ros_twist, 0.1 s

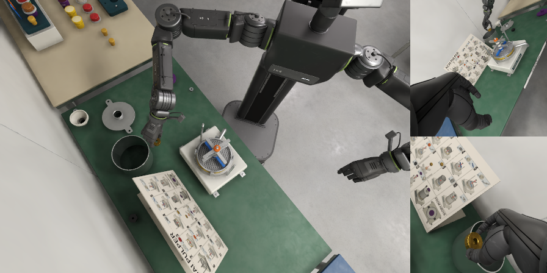R 526 -443 960, 0 -1 -100, 97 -24 0, 17, tips 14 19 104, 13 59 105, 5 38 53, -9 36 47, -18 35 43. L 463 238 1102, 0 0 -100, -50 87 0, 22, tips 12 -15 104, 12 -63 105, 5 -36 62, -8 -34 55, -18 -33 50. Base. Camera 789 -224 1844, -36 -4 -93, -29 95 7

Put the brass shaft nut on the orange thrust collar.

right_twist: {linear: {x: -0.045, y: 0.213, z: 0.068}, angular: {x: -0.02, y: -0.01, z: 0.57}}
right_gripper: {position: 0.001}
right_thumb: {thumb_x: 0.000, thumb_y: 0.000, thumb_z: 0.000}
right_index: {index_x: 0.000, index_y: 0.000, index_z: 0.000}
right_middle: {middle_x: 0.000, middle_y: 0.000, middle_z: 0.000}
right_ring: {ring_x: 0.000, ring_y: 0.000, ring_z: 0.000}
right_little: {little_x: 0.000, little_y: 0.000, little_z: 0.000}
left_twist: {linear: {x: 0.000, y: 0.003, z: -0.001}, angular: {x: 0.00, y: 0.00, z: 0.00}}
left_gripper: {position: 0.022}
left_thumb: {thumb_x: 0.000, thumb_y: 0.000, thumb_z: 0.000}
left_index: {index_x: 0.000, index_y: 0.000, index_z: 0.000}
left_middle: {middle_x: 0.000, middle_y: 0.000, middle_z: 0.000}
left_ring: {ring_x: 0.000, ring_y: 0.000, ring_z: 0.000}
left_little: {little_x: 0.000, little_y: 0.000, little_z: 0.000}
cmd_vel: {linear: {x: 0.000, y: 0.000}, angular: {z: 0.00}}
